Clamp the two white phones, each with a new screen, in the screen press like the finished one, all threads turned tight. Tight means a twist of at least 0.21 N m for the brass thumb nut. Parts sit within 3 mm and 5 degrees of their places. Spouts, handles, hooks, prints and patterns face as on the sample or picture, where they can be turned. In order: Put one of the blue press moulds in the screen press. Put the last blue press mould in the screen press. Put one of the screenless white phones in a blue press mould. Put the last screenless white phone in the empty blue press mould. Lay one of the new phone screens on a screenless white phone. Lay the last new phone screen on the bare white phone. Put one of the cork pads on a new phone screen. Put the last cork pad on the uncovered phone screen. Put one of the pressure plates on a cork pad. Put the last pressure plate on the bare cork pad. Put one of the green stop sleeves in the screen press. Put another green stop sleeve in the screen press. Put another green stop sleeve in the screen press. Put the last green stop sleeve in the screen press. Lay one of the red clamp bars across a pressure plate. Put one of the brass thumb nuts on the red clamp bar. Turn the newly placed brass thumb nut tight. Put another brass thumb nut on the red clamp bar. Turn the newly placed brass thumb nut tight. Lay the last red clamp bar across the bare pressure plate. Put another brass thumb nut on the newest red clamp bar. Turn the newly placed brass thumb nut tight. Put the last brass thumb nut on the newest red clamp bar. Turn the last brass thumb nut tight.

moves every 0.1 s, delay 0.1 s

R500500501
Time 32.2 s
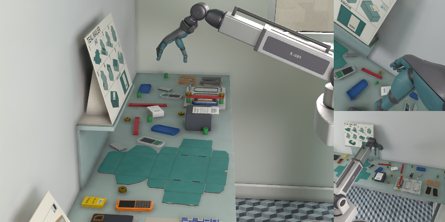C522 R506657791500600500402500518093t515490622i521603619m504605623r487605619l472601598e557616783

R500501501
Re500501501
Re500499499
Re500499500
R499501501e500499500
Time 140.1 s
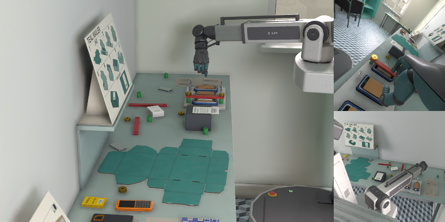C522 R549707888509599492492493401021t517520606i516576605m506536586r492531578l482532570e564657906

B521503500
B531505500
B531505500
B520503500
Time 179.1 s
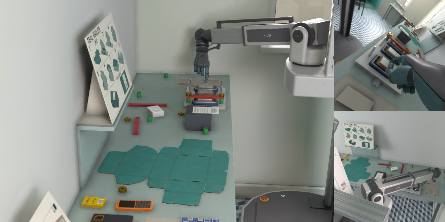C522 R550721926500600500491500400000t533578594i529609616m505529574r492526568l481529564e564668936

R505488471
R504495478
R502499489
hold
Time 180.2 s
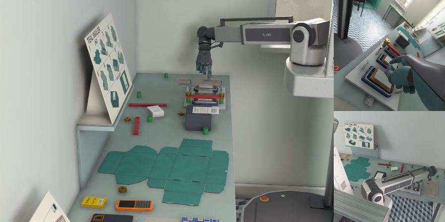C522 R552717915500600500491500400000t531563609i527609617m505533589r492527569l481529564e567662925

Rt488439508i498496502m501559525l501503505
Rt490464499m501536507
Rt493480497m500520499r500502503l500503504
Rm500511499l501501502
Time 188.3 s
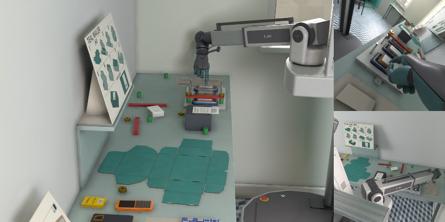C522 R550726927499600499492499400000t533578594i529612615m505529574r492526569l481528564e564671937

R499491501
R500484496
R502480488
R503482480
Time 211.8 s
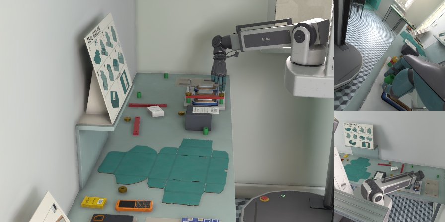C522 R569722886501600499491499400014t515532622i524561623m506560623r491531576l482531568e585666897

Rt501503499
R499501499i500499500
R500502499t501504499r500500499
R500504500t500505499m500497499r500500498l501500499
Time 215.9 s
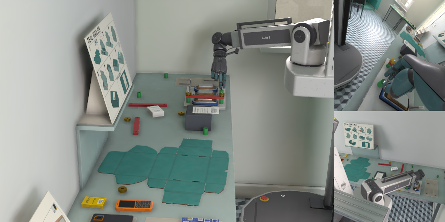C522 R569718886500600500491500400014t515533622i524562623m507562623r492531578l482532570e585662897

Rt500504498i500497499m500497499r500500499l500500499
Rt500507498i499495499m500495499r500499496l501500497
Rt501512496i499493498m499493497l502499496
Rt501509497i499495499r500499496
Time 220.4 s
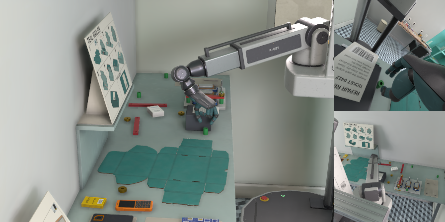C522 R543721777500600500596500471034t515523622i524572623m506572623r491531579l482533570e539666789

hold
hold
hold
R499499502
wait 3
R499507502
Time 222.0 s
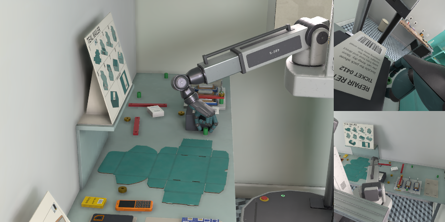C522 R543730778500600500596500472034t515523622i524572623m506572623r491531579l482533570e538674789

Rt500507500i500493500m500494500
Ri500493500m500491500
Rt500506500i500492500m500494500
Rt500505500m500494500
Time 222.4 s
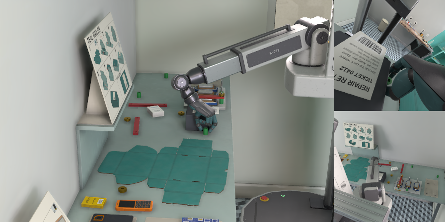C522 R543730778500600500596500472024t515528622i524566623m506567623r491531579l482533570e538674789

Rt500505500
Rt500505498i500497499m500496499r500500498
Rt500509497i499495499m500494498r501499496l501499497
Rt500510496i499495499m500494497
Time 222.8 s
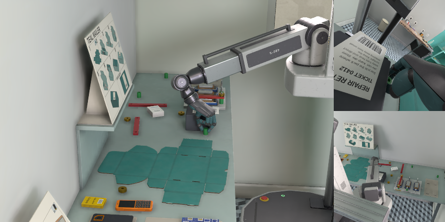C522 R543730778500600500596500472014t516533622i524560622m506563623r491531578l482532570e538674789

Rm500493497r500499496l502499496
Rr500499496l502499496
Rr500499496
Rt501508497m499494498r500499496l501499496
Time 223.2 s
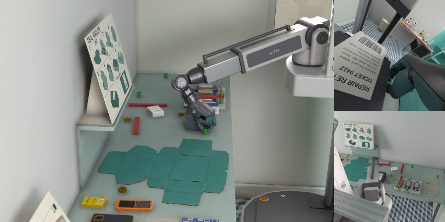C522 R543730778500600500596500472012t515533622i523559622m507562623r492530575l483531566e538674789

R499499501t501507498i500498500r500499496l501499496
R499491501m499495498r500499496
R500480501500501500500r500499496l500500498
R500465503500505500500t500506499i500499500r500500496l500501499
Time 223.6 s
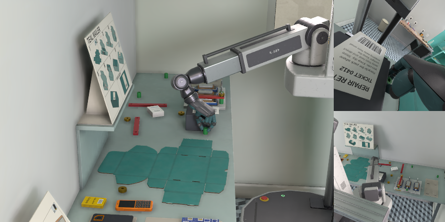C522 R543729778500600500596500472012t516533622i524559622m506562623r492529570l484530561e538673789

R500454506500509500500t499505499m500496499
R502449515500513500500l500501501
R504451524500515500500t499505498m500497499r500501498
R506458536500517500500t500504499i499500500r500501500l500500503
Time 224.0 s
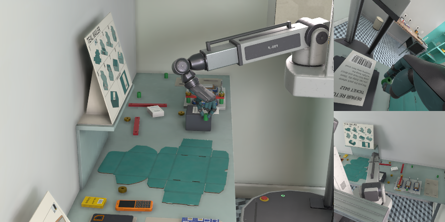C522 R543712780500600500592500461013t515533622i524559622m506562623r492529568l483531559e540658795

R508468545500519500500t500503499i500501500m500497499r500501501l500500504
R509479553500520500500t500502499m500498499r500501502l500500504
R509488557500521499500r499500503l500501504
R508495558500522499500t500503499i500499500m500497499
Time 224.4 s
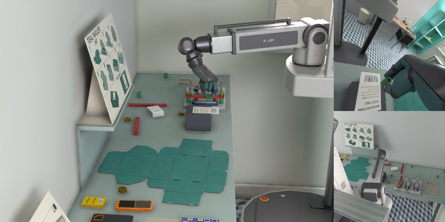C522 R547698798499600500579501439013t515532622i524560622m506562623r492530570l483531562e548646815

R508499558500522500500t500506498i499498499m500495498r499500500
R508501559501523500500t500510497i499496499m500493498r500500496l501500498
R508501560501523500500t501511496m500493497r500499496l501500496
R507501560501523500500t501514496i499495499m500492497r500499496
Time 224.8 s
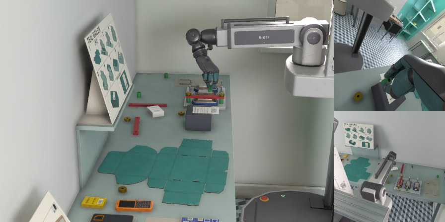C522 R551696821499600499555500417012t515533622i523559622m506562623r491530571l482531564e557645840

R508501560501524499500t501514495r500499496l501500496
R509501560501524499500i499494498m500491496r500500496
R510500561501524500500t500510496i499496499m500493497r500500496
R511500560501523500500t500507498i500498500m500495498r500500496l501500499
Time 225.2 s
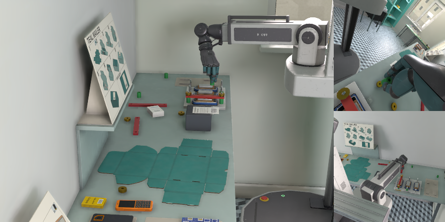C522 R555696849500600499520499402011t516534622i523558622m506561623r492529566l483531558e570645869

R512501560501523500500t500508497i500498499m500494497
R513501559501522500500t500511497i499496499m500493497
R513501558501522499500t500508497i499497499m500494497
R513501557501521499500t500512496i499495499m499492497
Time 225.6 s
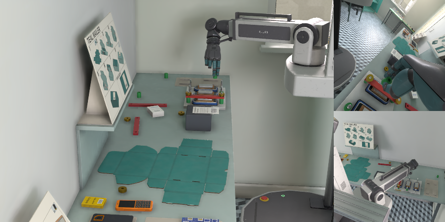C522 R560696870499600499491499400012t515533622i524559622m506562623r492529564l483531557e579645884

R514503556501520500500t500513495m499491496
R515507555501519500500
R515512552501518499500t501512496m500492497
R513520546501516499500t500508498i500498500m500494498
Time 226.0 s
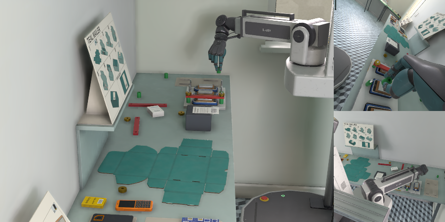C522 R568698896499600499459499409011t515534621i523558622m506561623r492529564l483531557e593647906

R509527537501513500500t500506499i500499500m500495499
R505528523501510500500t500504499i500501500m500496499r500501499l501500502
R502523510501506499500t500503499m500497499r500501501l501500504
R500513502t500502499i500501500r500501503l500500505
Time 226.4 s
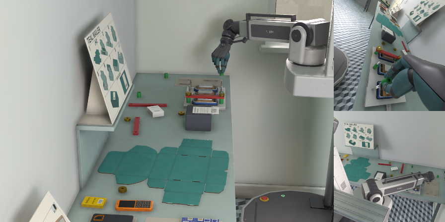C522 R571707909499600499445499417012t515533622i524558622m506562623r492529564l483531557e598654914

R499505500501501500500r499501505l500500506
Rt500502499i500501500m501498499r499500505l500500506
Rt500502499r499500504l500501505
Rr500500503l500501504
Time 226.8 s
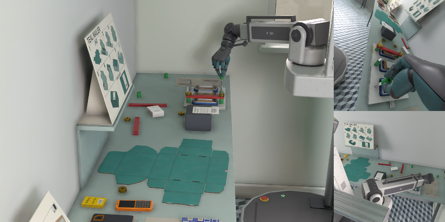C522 R572710909500600500443500418014t515532622i524559622m506562623r492530570l483531562e598656914

Rt500506498i499498499m500496498r500501500
Rt501510497i499496499m499494498r500500497l501500499
R499500499t501513496i499494499m499492497r500499496l501500496
Rt501514495i499494499m499492497r500499496
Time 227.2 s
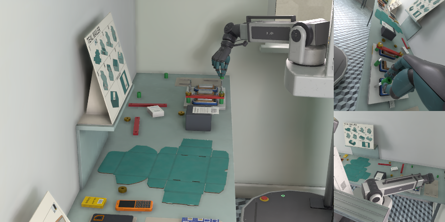C522 R572710909500600500443500418013t515533622i523559622m506562623r492530572l482531564e598656913

Rt501509497i499496499m500494497r500499496l501500496
Ri499497499r500499496l501500496
Rt500506498i500499500m500495498r500499496
R499501500499500501500t500505499r500500496l501500499
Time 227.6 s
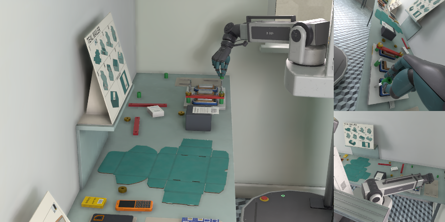C522 R572710909500600500443500418012t516533622i523558622m506561623r492529568l483531560e598656913

R500504501499500503500m500496499r500501498
R501505501499500503500i500499500l501500502
R501506500499500502500t500505499m500497499
R500506500t500504499i500501500r500500501l500500503
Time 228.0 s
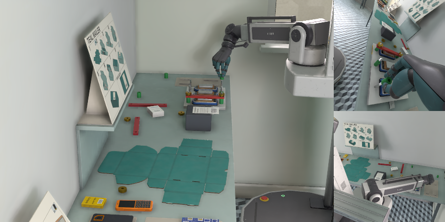C522 R572711909496600499443497418013t515532622i524559622m506562623r492529566l483531558e600658914

R499506500r500500502l500500504
R499506500t500503499m500497499l500500504
R499506500t499502499r499501502l500500504
R499506500m500498499r499501502l500500504
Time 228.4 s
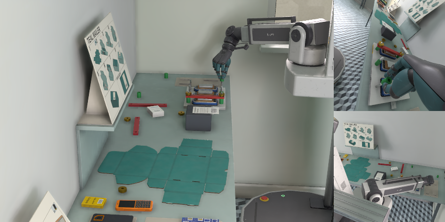C522 R572714909496600499443496418013t515532622i524560622m506562623r492529569l483531561e600660914

R499506500t500503499r499501502l500500504
R499506500t500505499i500499500m500497499l500500502
R499506500t501507498i499498499m500495498r500500498l501500500
R499506500t501508498i499497499r500499496l501500497
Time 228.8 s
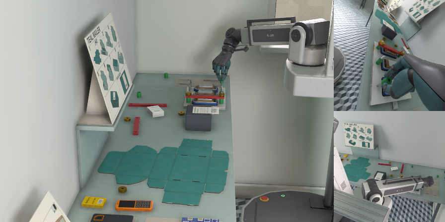C522 R572717909496600498443496418013t515532622i524560622m506562623r491530572l482531564e600663914

R499506500m500494498
R499506500t501509497i500497499r500499496l501500496
R499506500m499493498r500499496l501500497
R499506500i499496499r500500496l501500497
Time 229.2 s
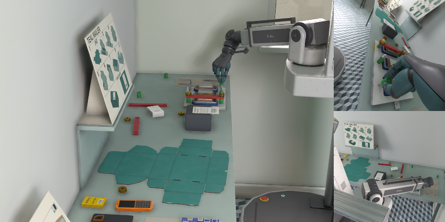C522 R572719909496600499443496418012t515533622i523559622m507562623r492529569l483531561e600664914

R500506500t500509497r500500496
R500506500
R499506500r500500497l501500499
R499506500
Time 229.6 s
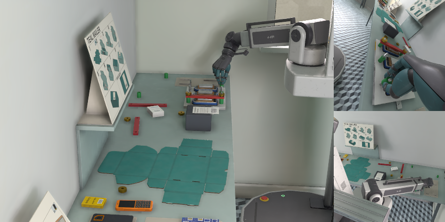C522 R572721909496600498443496418012t515533622i523559622m506561623r492529566l483531558e600666914

R499506500
R499506500
R499506500
R499506500
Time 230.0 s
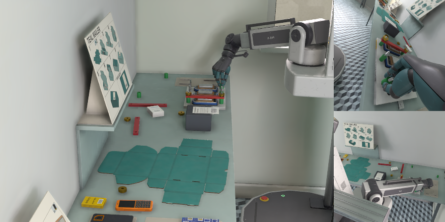C522 R572724909496600499443496418012t515533622i523559622m506561623r492529564l483531557e600668914

R499506500
R499504500t500505499i500499500m500496499r500500499
R499502500t501500500i500499500m500501500r500500501l500500501
Rt500499500i500501500r499500500l499500500
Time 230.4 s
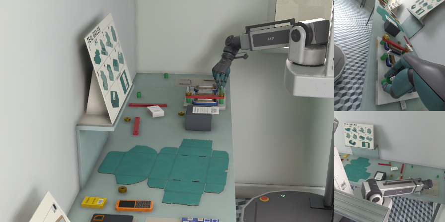C522 R572726909496600498443496418012t515533622i523559622m506562623r492529564l483531557e600670915

Rr499500500l500500499
Rt500499500i500501500m500501500r500500499l501500500
Ri500503500m500501500l501500500
Rt500495500i500509501m500506500r501500500l501500501
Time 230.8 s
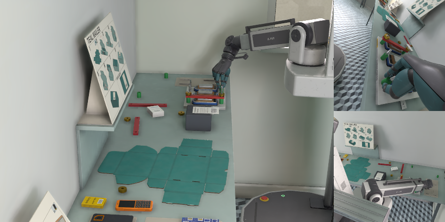C522 R572726909496600499443496418015t516531622i523560622m505563624r492529565l483531556e600670914

Ri500509500m500506499r500500503l500500506
Rr499502509l500499507
Rl499501507
Ri501500500m501500500r499501506l500501505
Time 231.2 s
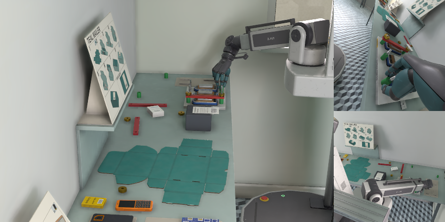C522 R572726909496600499443496418027t515527622i523569623m506569623r492529571l483530562e600670914

Rr500500504
Rr500501504l500501506
Rl500501506
hold
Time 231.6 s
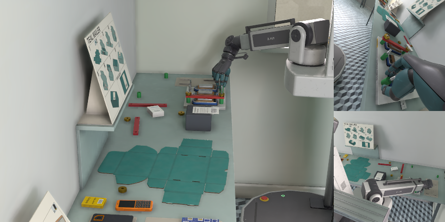C522 R572726909496600499443496418027t515527622i524569623m506569623r492531577l482531567e600670914

hold
R499491500
R499479501t500498500i499502500m500501500
R496466504500503500500t500496500i499504500m500503500
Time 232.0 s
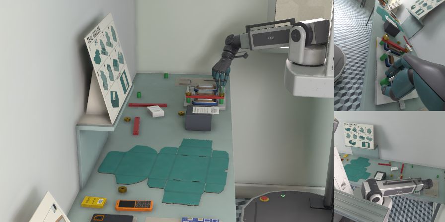C522 R572724909496600499443496418027t515527622i524568623m506569623r492532578l482532570e600669914

R489460508500508500500
R476467519500514499500t500498500i500502500
R464480530500519499500
R456490537500524499500
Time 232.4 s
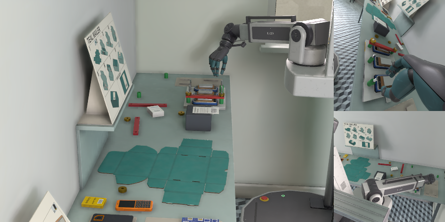C522 R566710915496600499432497427034t515523622i523572623m507572623r492532578l482532570e598657916

R454495538500526500500
R453498538501529500500
R453500538501530500500
R454501538501531500500
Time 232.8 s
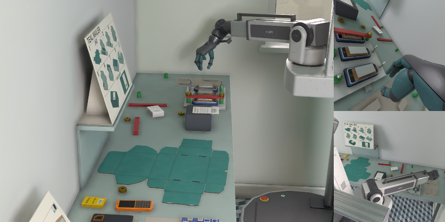C522 R548707930498600500409498458034t515523622i524572623m507572623r492532578l482532570e588655925

R454501538500532500500
R454501538500532500500
R454501538501532500500
R454501538501531500500
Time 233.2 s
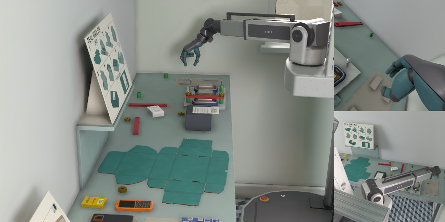C522 R527707948499600500400499506034t515523622i524572623m507572623r492532578l482532570e571655931

R453502538501530500500
R453506538501529500500
R455511537501527500500
R460519533501524500500
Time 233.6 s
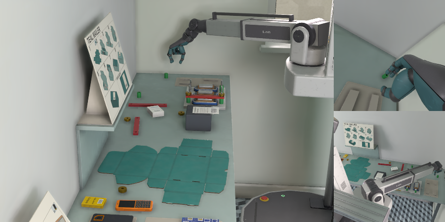C522 R509709964500600500411500546034t515523622i524572623m507572623r492532578l482532570e552657937

R466526527501520500500
R479527517501515500500
R490523508501509500500
R497514502
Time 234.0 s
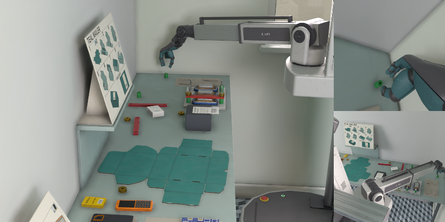C522 R500718972500600500423501563034t515523622i524572623m507572623r492532578l482532570e541663940

hold
hold
hold
R499500500500501500500
R499501500
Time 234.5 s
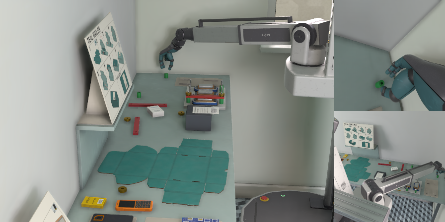C522 R499721972500600500424500565034t515523622i524572623m507572623r492532578l482532570e540667940

R499506499
R500512498
R500517498500500501500
R499520499
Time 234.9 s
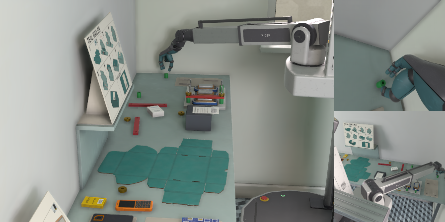C522 R499723972500600500424500565034t515523622i524572623m507572623r492532578l482532570e540669939

R499516500
R499510500
R500505500
hold
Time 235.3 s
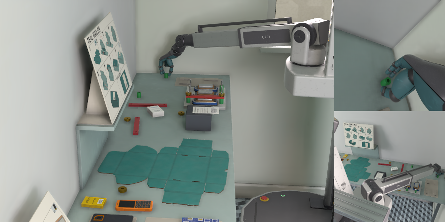C522 R499729972499600500424499565034t515523622i524572623m507572623r492532578l482532570e540674939

hold
Rt500504500i500497500m500496500
Rt500508500i500493500m500493500
Rt500511500i500490500m500490500
Rt500505500i500495500m500495500
